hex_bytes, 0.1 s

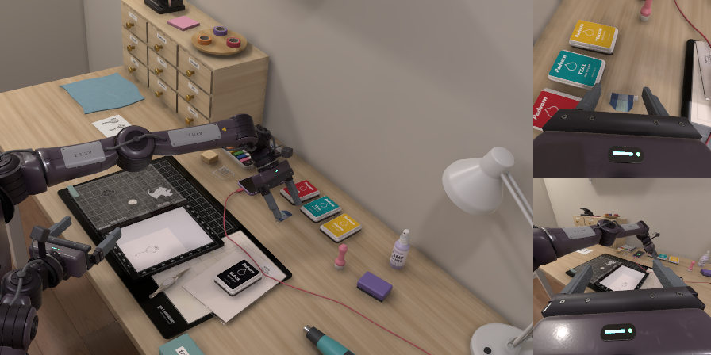R -279 864 942, 36 7 93, 93 -13 -35, 110. L 158 1069 1306, 50 74 -45, -67 0 -74, 74. Camera 1104, 6 60 80, 100 -9 0

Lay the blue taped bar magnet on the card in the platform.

8008008008008008000007E680E8168008008005AC
